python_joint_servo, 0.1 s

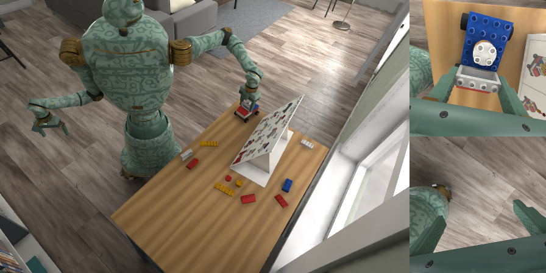R joints -5 -3 56 122 140 140 73, 194 -472 681, 1 0 -100, 5 -100 0, 110. L joints 106 134 -108 114 -126 92 80, 152 604 825, 0 0 -100, 80 60 0, 63. Torso joints 245. Base. Camera 1102 230 1741, -62 10 -78, 9 99 6
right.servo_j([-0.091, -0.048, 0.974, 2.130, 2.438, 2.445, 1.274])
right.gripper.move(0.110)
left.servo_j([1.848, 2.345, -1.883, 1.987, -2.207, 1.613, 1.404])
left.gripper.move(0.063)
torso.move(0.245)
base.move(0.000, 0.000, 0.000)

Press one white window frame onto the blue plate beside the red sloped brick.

left.servo_j([1.848, 2.344, -1.884, 1.988, -2.207, 1.613, 1.406])
left.gripper.move(0.078)
